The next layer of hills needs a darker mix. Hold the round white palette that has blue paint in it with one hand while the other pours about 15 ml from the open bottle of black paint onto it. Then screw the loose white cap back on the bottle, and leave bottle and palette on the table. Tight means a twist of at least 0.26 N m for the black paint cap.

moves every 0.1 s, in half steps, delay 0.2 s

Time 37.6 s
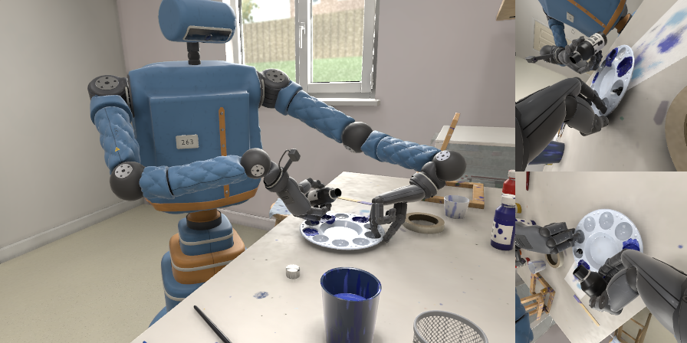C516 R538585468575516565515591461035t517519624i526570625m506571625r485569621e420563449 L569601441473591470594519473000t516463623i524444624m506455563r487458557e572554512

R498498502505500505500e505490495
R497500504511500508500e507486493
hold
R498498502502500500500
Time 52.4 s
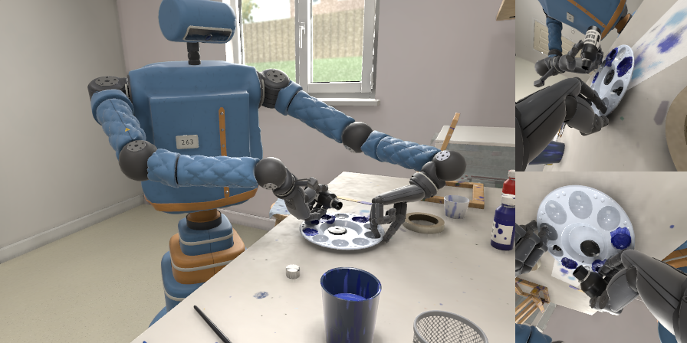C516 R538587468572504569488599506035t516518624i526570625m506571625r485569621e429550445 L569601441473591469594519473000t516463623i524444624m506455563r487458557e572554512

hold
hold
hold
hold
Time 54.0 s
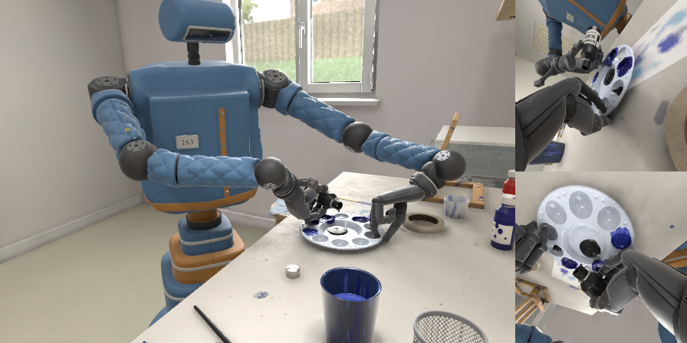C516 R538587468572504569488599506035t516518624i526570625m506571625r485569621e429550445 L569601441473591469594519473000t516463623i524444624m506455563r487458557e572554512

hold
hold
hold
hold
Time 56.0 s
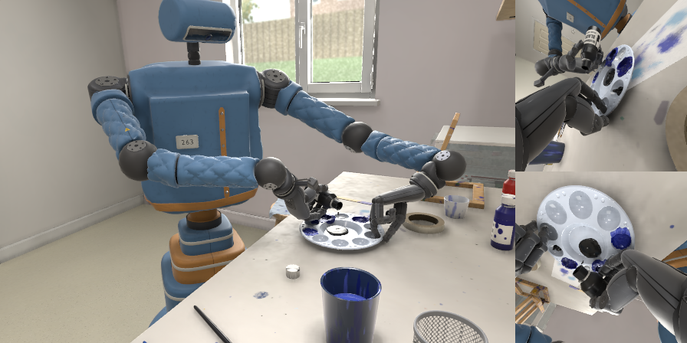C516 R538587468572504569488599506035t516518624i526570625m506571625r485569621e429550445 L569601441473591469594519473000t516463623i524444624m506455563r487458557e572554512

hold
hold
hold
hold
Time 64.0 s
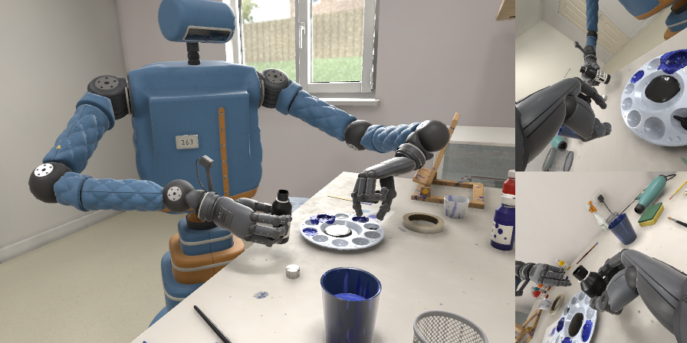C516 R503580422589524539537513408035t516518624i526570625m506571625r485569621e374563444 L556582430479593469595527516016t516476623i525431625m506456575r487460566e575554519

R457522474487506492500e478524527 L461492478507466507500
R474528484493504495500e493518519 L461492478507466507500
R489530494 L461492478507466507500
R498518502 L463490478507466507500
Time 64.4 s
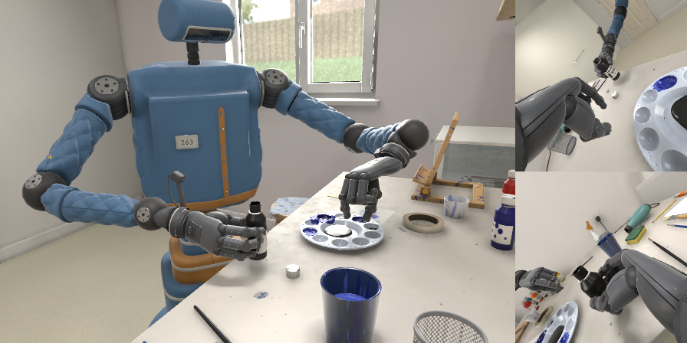C516 R492584414592523532532500405035t516518624i526570625m506571625r485569621e368569451 L548580425482594470586530541016t516476623i525431625m506456575r487460566e574557521

L463492478509468507500
L465492479507470507500
L466490481505472505500
L470492486505474505500
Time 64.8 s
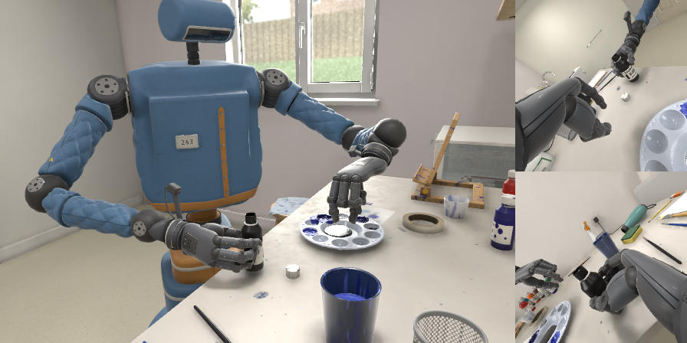C516 R491588414592523531532500405035t516518624i526570625m506571625r485569621e368569452 L539579419485595471569531565016t516476623i525431625m506456575r487460566e573558520

L476492486505478505500
L485494492
L494496499500496502500
hold
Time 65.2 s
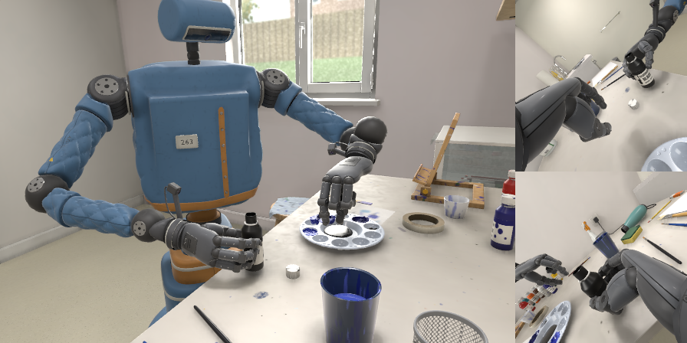C516 R491588414592523531532501405035t516518624i526570625m506571625r485569621e368569452 L534578416486595473558530576016t516476623i525431625m506456575r487460566e572559518

hold
hold
hold
L500498502
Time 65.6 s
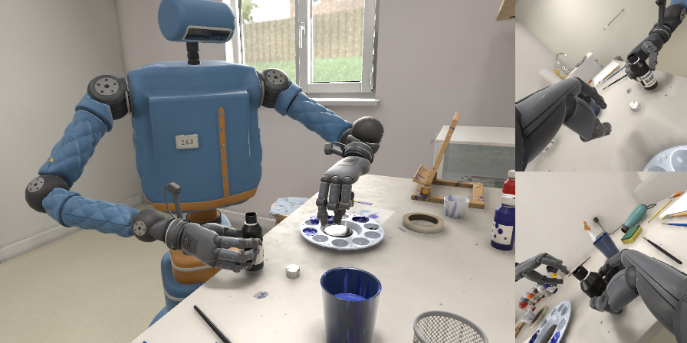C516 R491588414592523531532501405035t516518624i526570625m506571625r485569621e368569452 L534578416486595472557531576016t516476623i525431625m506456575r487460566e572559518

L502500502
hold
hold
hold
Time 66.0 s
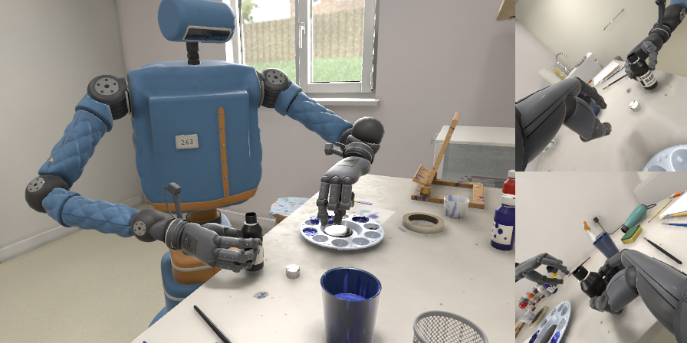C516 R491588414592523531532501405035t516518624i526570625m506571625r485569621e368569452 L534578416486595472557531576016t516476623i525431625m506456575r487460566e572559519

Lt500502501i500498500m500500501
Lt500509502i501489502m500499512
Lt500521501i502476501m500485534
Lt501530499i503472499m500463545
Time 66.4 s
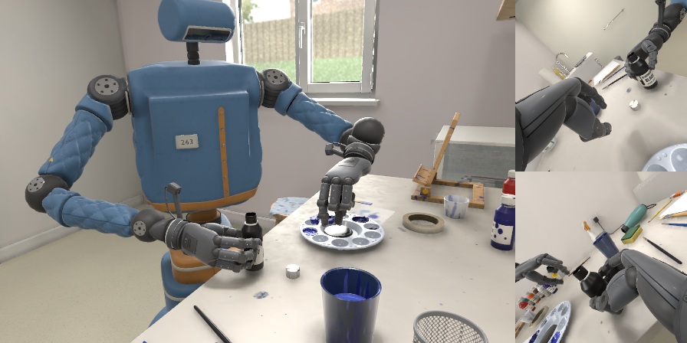C516 R491588414592523531532501405035t516518624i526570625m506571625r485569621e368569451 L534578416486595472557531576018t516477624i526430625m506456576r487460566e572559519

Lt501527497i502475497m500443535
Lm500458516
Lt500507498i501493498m500473501
Lm500488498
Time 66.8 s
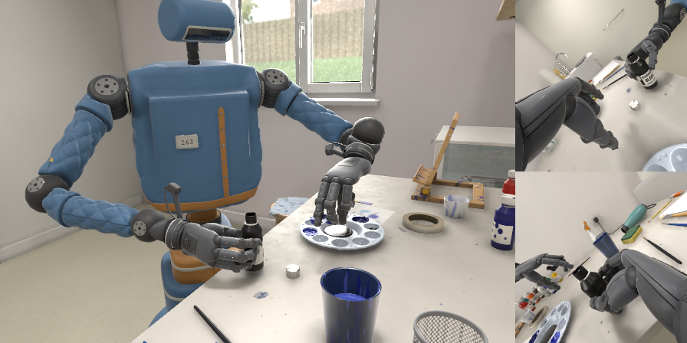C516 R491588414592523531532501405035t516518624i526570625m506571625r485569621e368569452 L534578416486595472557531576088t517508623i529398624m506411626r487460566e572559519

Lm500493499
hold
hold
hold
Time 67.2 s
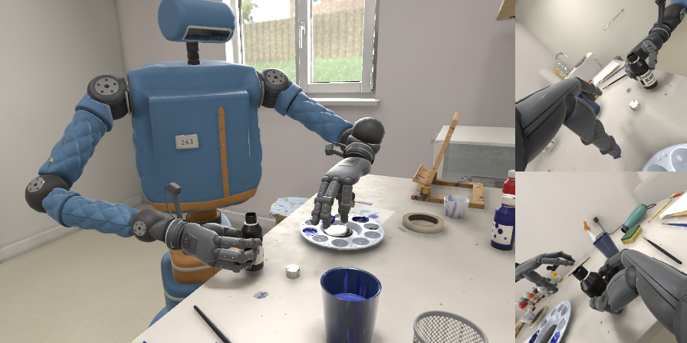C516 R491588414592523531532501405035t516518624i526570625m506571625r485569621e368569452 L534578416486595472557531576096t517513622i529394623m506393624r487460566e572559519

hold
hold
R500500502 L488500500504494499500t500490502i499508502m500504500
R500504502 L476504497508488497500t500485502i499514502m500510500
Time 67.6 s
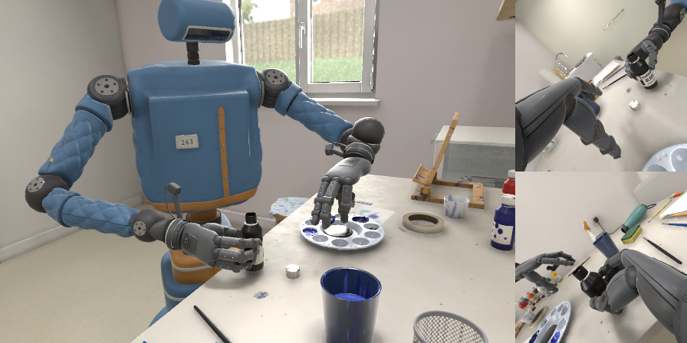C516 R491588414592523531532501405035t516518624i526570625m506571625r485569621e368569452 L534578416486595472557531576096t517513622i529394623m506393625r487460566e572559519

R498506502 L471508492513484496500t500484501i499515501m500512500
R498506502 L467508491513480496500t500489500i499511500m500512500
R498504502 L467506491512480498500t500490499i499509499m500512500
R500502502 L467508491512480498500t500493500i499510500m500512500
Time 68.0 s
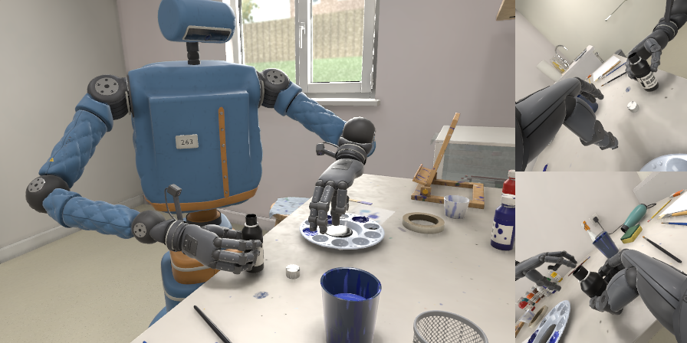C516 R491589414592522531532500405035t516518624i526570625m506571625r485569621e368570452 L530580415490597478550524584074t517497624i528409625m506404625r487460566e569560514

R500502502 L467510491513480496500t500494500i500504500m500511500
L467510491513480496500i500504500m500505500
L467510491513480496500i500501500m500501500
L467510491512480498500t500491499i500506499m500503499r500499499
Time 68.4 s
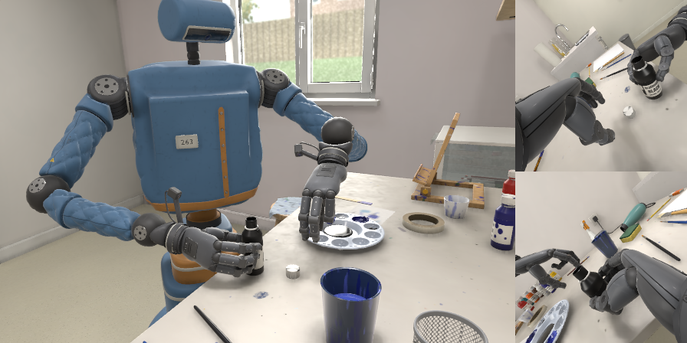C516 R491590414592522531532500405035t516518624i526570625m506571625r485569621e369570452 L523583413495599487536514592053t517488624i527418625m506418625r487460566e564561507

L467518491512480498500t500499500i500501500m500502500r500499500
L467528491512482498500m500501500r500500501
L473534494508488497500
L482534497504494499500
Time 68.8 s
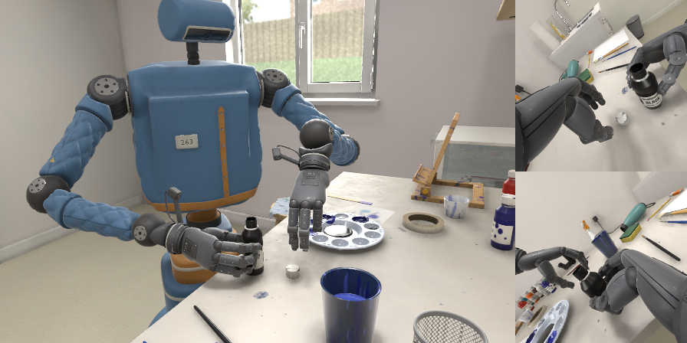C516 R491590414592522531532501405035t516518624i526570625m506571625r485569621e369570452 L516587410499600497521503598046t517484623i526421625m506420624r487459566e556562501

L490532501502496498500
L494524501
L498512502
hold
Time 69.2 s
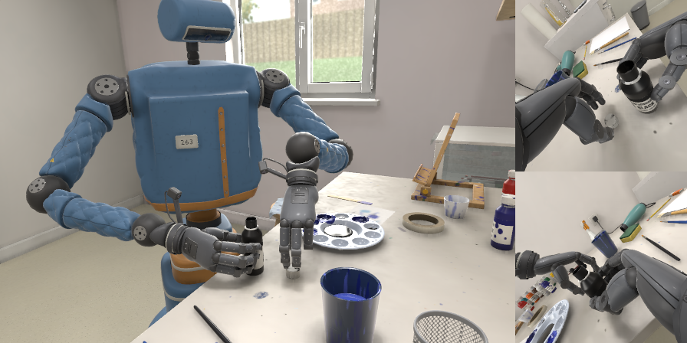C516 R491590414592522531532501405035t516518624i526570625m506571625r485569621e369570452 L512595410500600500516500599049t517486624i527420625m506420624r487460567e553565500

R500498502498500500500
hold
hold
hold
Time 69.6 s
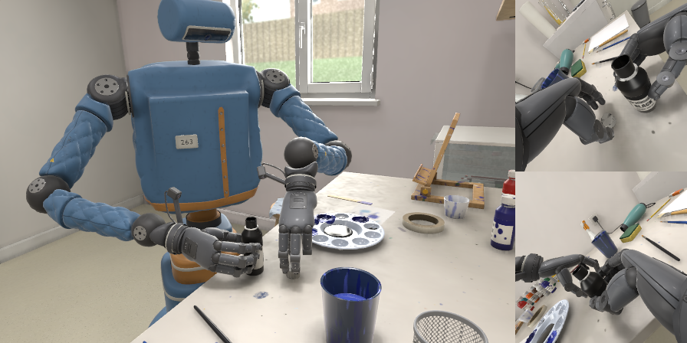C516 R491590414592523531532500405035t516518624i526570625m506571625r485569621e369570452 L512596410500600500516500599049t517486624i527420625m506420624r487460567e553565500

hold
L500496500
hold
hold
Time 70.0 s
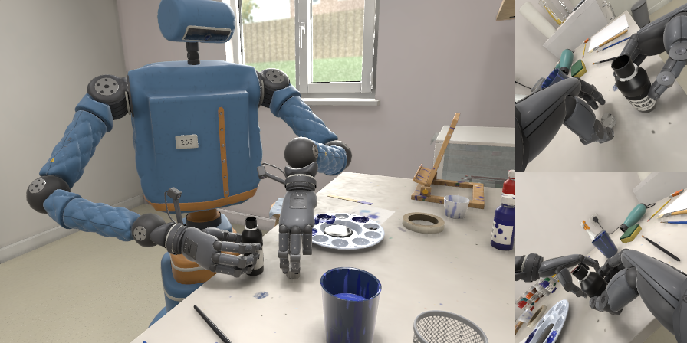C516 R491590413592523531532500405035t517518624i526570625m506571625r485569621e369570452 L512596410500600500516500599049t517486624i527420625m506420624r487460567e553565500

hold
L500508502t500495500i500505500m500505500
L500520502
L502524502i500505500m500505500
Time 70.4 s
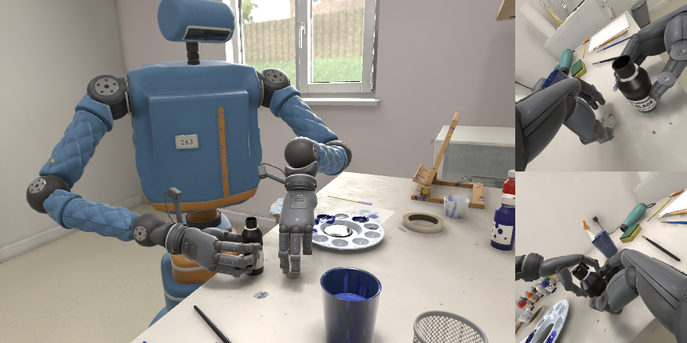C516 R491590413592523531532500405035t517518624i526570625m506571625r485569621e369570452 L512596409500600500516500599049t517486624i527421625m506420624r487460567e553565500

L500520502t500496500i500505500m500505500
L500514502t500496500i499505500m500505500
L500506502t500496500i499505500m500505500
Lt500496500i499505500m500505500
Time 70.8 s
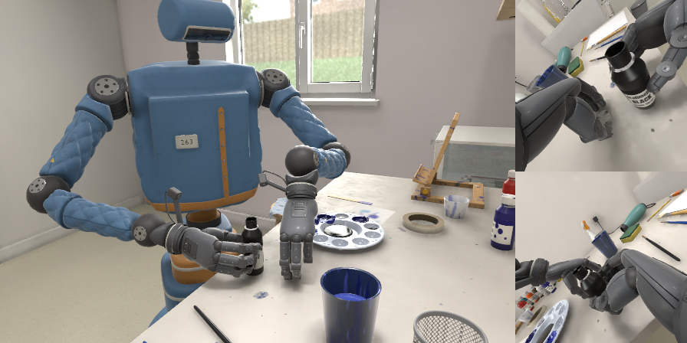C516 R491590413592523531532500405035t517518624i526570625m506571625r485569621e369570452 L512602409500600500516500599035t517479624i526428625m506428624r487460567e552567501

L500498502t500496500i499505500m500505500
Lt500496500i499506500m500505500
Lt500495500i499506500m500505500
Lt499500500i500504500m500505500
